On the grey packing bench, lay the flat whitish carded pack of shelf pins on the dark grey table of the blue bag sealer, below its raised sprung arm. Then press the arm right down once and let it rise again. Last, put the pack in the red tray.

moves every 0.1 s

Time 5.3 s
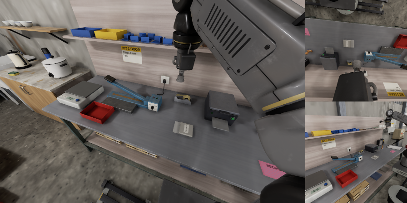C540 R519539321503600505400503504040e542533247

hold
R502507502502502500500
R506519506505505501500
R511530510507508502500
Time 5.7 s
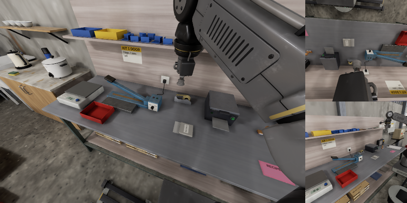C540 R521545323502599510400501509040e544533244

R514539513509510503500
R515544514510512503500
R516545513510512503500
R516546514509512504500
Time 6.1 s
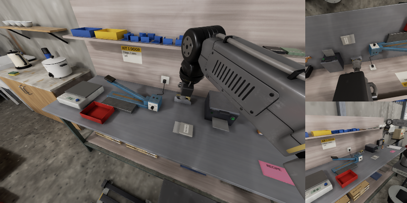C540 R528564329500597524404494526040e547534235

R516545515508512504500
R516545515508512504500
R516546514508512504500
R515545514507511504500
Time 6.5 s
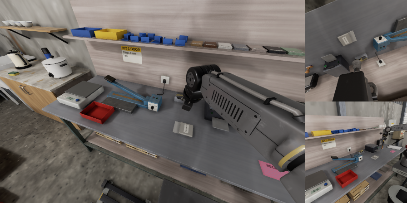C540 R535585335500594535411484542040e548534232

R515545515506511504500
R515546515506511504500
R516546514506512504500
R516545514505512505500
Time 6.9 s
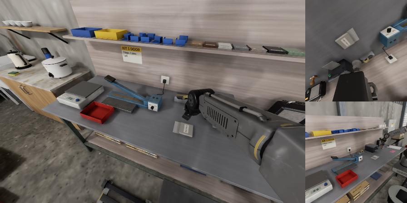C540 R542605341501591542421475555040e547533237

R516545515504511505500
R516545515503511504500
R515545515503511504500
R515543513503511504500
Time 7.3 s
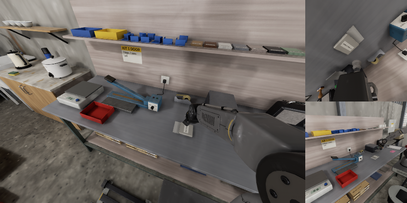C540 R549625348502589546433467567040e544534250

R514540512502510503500
R511532510502508502500
R507522507501505502500
R504512503500503501500
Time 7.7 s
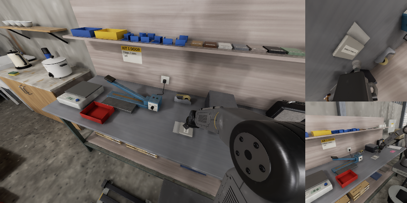C540 R553638352504588547442464573040e543536263

hold
hold
hold
hold
R501504502496500500500
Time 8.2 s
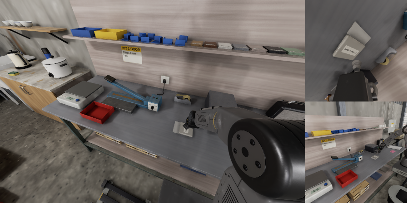C540 R554638352504588547442464573040e543536264

R502509504491500501500
R504514505487500501500
R505516505484500501500
R506518506483500502500
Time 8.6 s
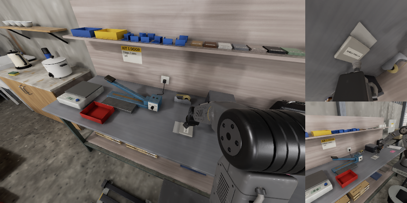C540 R555644354503595530443477579040e543540274

R505519507484500502460
R504518505487500501500
R502517504490500500500e496514523
R502515502493500500500e496511518
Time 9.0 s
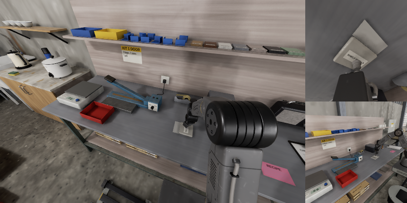C540 R557652356501599510443492582000e542546286

R501513501496500500500
R501507500
R500503500
hold
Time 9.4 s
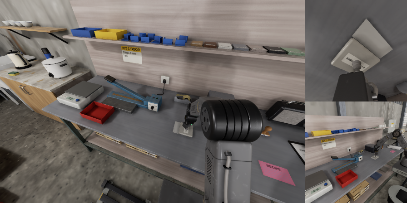C540 R557655357501600506443495582000e542548290

hold
R499493500502502500500
R498485500504504501500
R497482499506509501500
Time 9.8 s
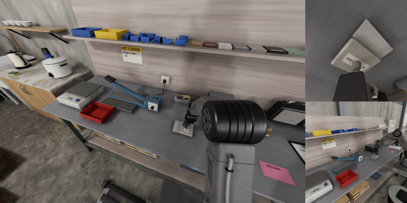C540 R557652356501600509446493584000e542547287

R496482499506513501500
R494484499506515502500
R494486498507517503500
R494487498507517503500
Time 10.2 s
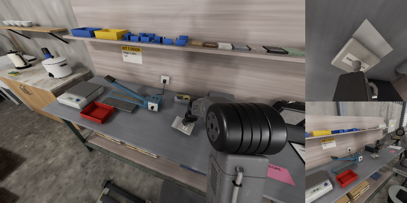C540 R554645356501598519466483592000e541542279

R495486498507516504500
R494487499507516504500
R494487499506517504500
R493488498506516505500
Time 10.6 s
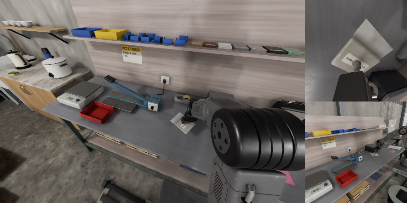C540 R552639355501596528492472596000e540539273

R493488498506516506500
R493489498505516506500
R492489498505516506500
R491489498505516507500
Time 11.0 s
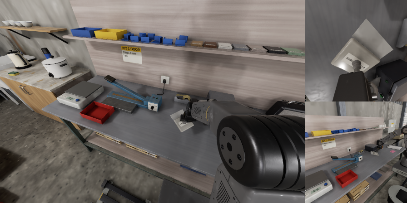C541 R549634354501593536518464592000e540537266

R490490498504516508500
R490491498504516508500
R490491497503516508500
R489491497503515508500
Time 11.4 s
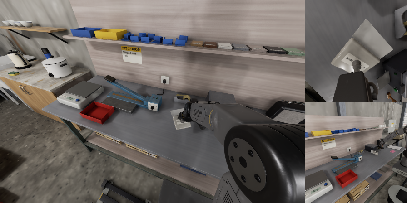C540 R544630353499591542544463582000e540536261

R488492497503515508500
R488492497502516509500
R488492497502516510500
R488492497502515510500
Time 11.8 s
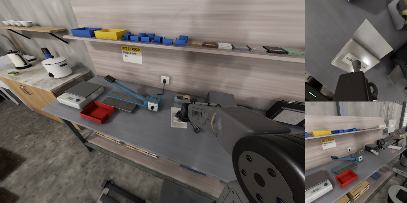C540 R539626352498589546567468567000e541535256

R488493497501514509500
R489495497500512508500
R492497498500509506500
R495498498500506504500
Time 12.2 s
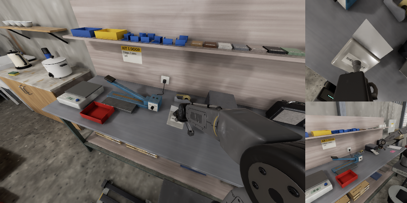C540 R535624351496588547581476553000e541534254

R497499499500503502500
hold
hold
hold
B500502500
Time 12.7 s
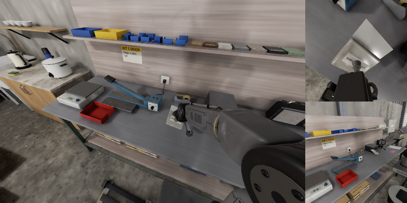C540 R534624351495588548583477551000e542534253

B500508500
B500516500
B500524500
R499500500500501500500 B500532500
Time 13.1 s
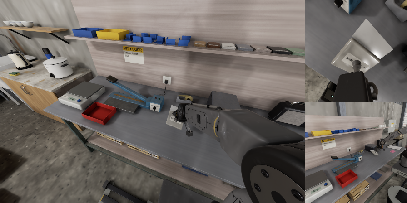C540 R534624351495588548583477551000e541534253

B500540500
B500547500
B500553500
B500557500
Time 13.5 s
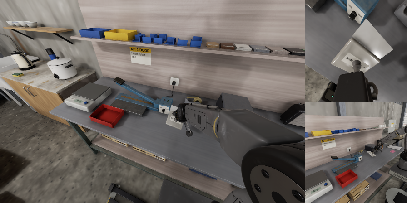C540 R534624351495588548584477550000e541534253

B500561500
B501565500
B501568500
B500569500
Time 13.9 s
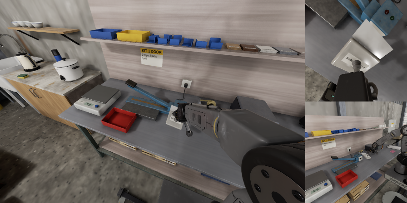C541 R534624350495588548584477550000e541534253

B500569500
B500568500
B500567500
B500564500
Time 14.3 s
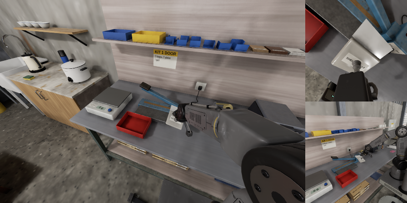C540 R534624351496588548584477550000e542534253

B500560500
B500556500
B500550500
B500544500
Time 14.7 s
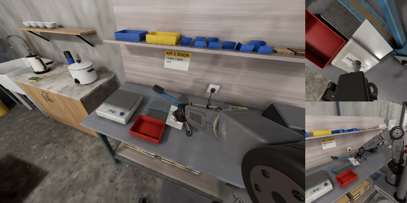C541 R534624350496588548584477550000e542534253

B500537500
B500530500
B500522500
B500514500
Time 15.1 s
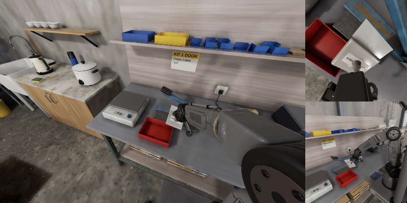C541 R534624351496588548584477550000e542534253

B500506500
hold
hold
R503506507496500500500
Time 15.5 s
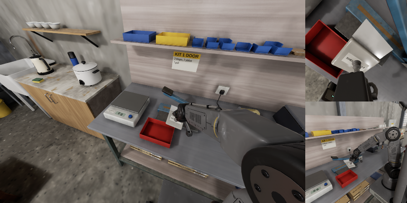C540 R534624351495588548584477550000e542534253

R507513516491500499500
R510519524487501498500
R512522527485501498500
R513523529484501498500
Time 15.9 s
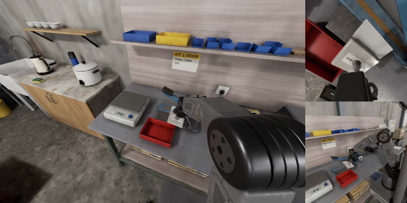C540 R538631360498595531584485553000e535539270

R513523529484501497500
R512522527486501497500
R511521525488500497500
R509519522490500497500
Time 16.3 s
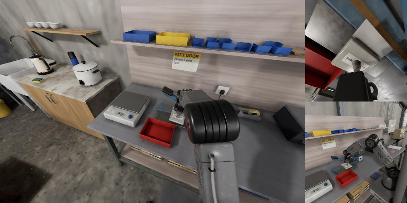C540 R543641372502600509584494554000e531551291

R507517517493500498500
R504513511496500499500
R502510505
R500506502
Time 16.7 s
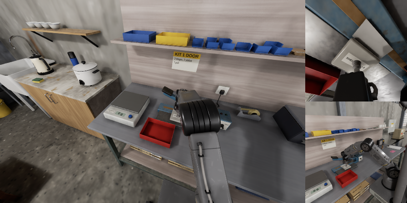C540 R545647377504600501584496555000e531558300

R500502501500500500500
R500500500
hold
R500500500500500500530
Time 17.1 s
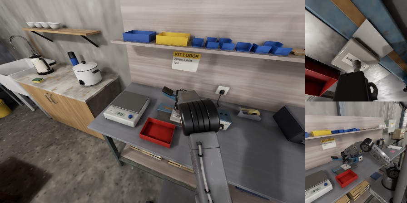C540 R545648377504600501584496555000e531559300

hold
hold
hold
hold
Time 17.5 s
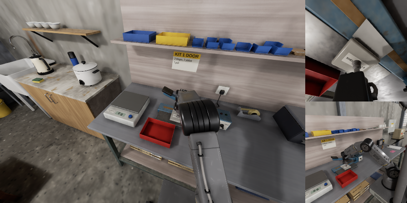C540 R545648377504600501584496555040e531559300

hold
R500499500
R499492499
R498482497501500500500
R494471495506500501500
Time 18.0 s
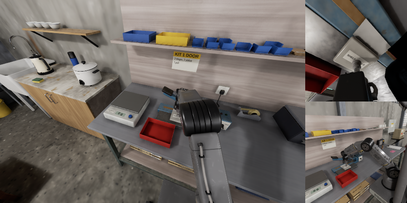C540 R545644377504600502584496555040e531557298

R490464494511500502500
R488462493514500502500
R487464492516500503500
R486465492517500503500
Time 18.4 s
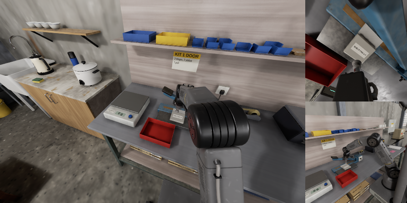C540 R540628374500597522584488553040e532545283

R486466492517499503500
R487469493515499503500
R489472494513500502500
R491480496510500502500
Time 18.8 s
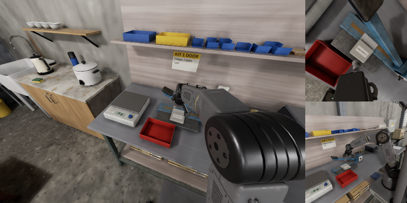C540 R534614371497590544584479550040e536538268

R495488497506500501500
R498495499503500501500
R499498500
R500500500500500500500
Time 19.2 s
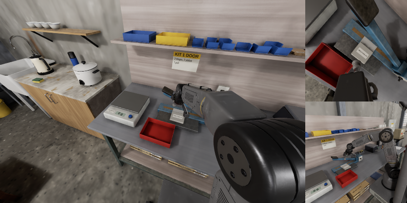C540 R533611370495587550585477548040e537537264

hold
R500499502
R498494514
R496489527e489507520
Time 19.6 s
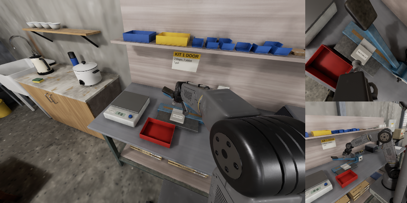C540 R532609374495587550585477548040e536537266

R495485538500500501500e486512528
R493482545
R494486549501499501500
R495492549
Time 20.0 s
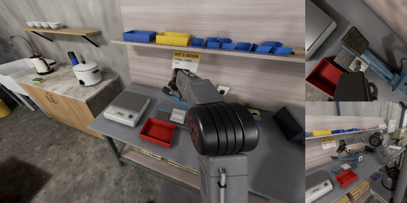C540 R530602394494587550585478549040e531544281

R497501540
R496509529
R495515517
R492520508
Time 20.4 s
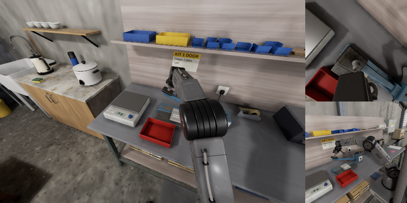C541 R528607405494586550584478549040e529553294

R490525504
R487531503
R488534504
R490535503
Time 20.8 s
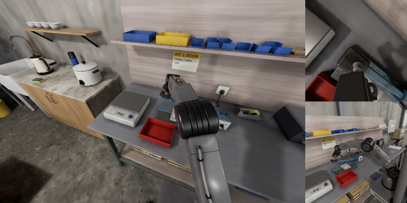C540 R523619407494586550584478549040e527556297

R491536502
R492536502
R494534502
R495532501
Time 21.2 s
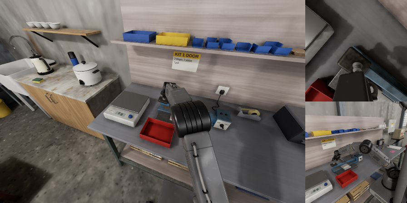C540 R521632409494586550585478549040e525561301

R497527500
R497523499
R498519500
R498518500
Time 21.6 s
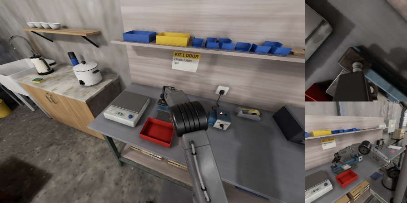C540 R520638409493586551585478548040e525563303

R498518499
R498518499
hold
hold
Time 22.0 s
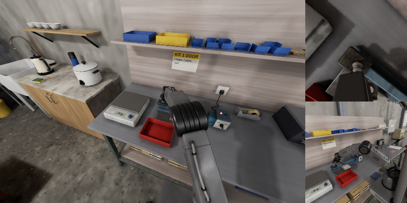C540 R520638409493586551585478548040e525563304

hold
hold
hold
hold
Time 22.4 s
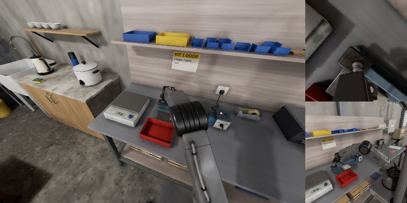C540 R520638409493586551585478548040e525563304

hold
hold
hold
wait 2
R498508500e495502500
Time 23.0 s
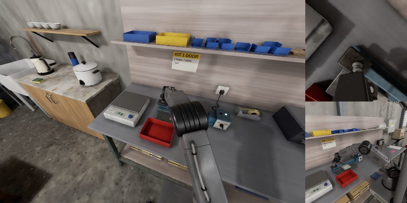C540 R520638409493586551585478549040e525563304

R499497500
R501482500
R504470499
R506467498
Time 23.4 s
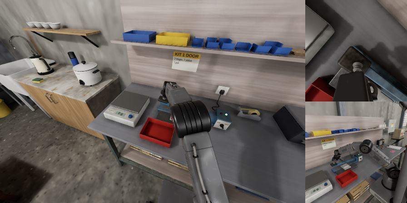C540 R521628408493586550584478549040e525560300

R507468498
R508468497
R510467496
R511467495
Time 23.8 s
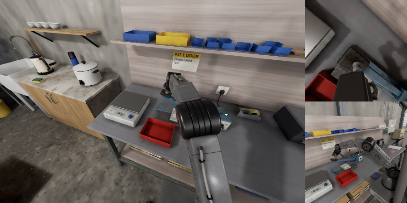C540 R525612406494586550584478549040e528555296

R512469493
R511476484
R508484472
R506492460
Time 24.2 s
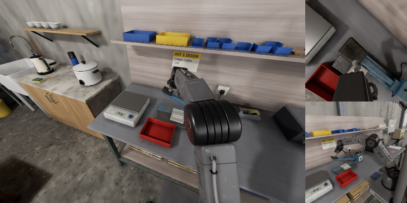C540 R530603397494586550585478549040e531548288

R505503454
R509515456500501499500
R514525461500501498500
R519533470499501497500
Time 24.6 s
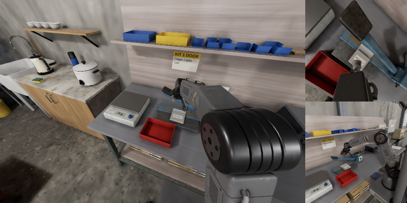C540 R533609380495586551585476548040e534540272

R522537477499501497500e502498495
R522537483499501497500
R520534486499500497500
R516525490499500498500
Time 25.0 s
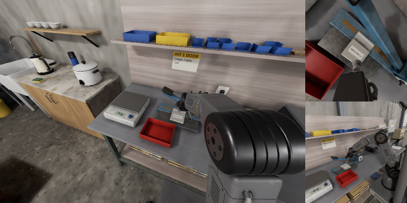C540 R543626371500587550584473547040e536539271

R509516493
R503508497
hold
R500500500
hold
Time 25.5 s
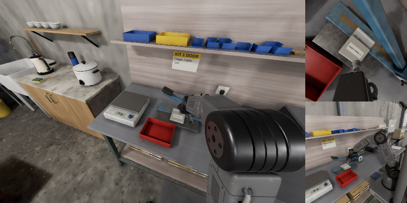C540 R545629370500587550584473547040e536539272

hold
R500503502497501499500
R500508504493501499500
R500513507488500500500
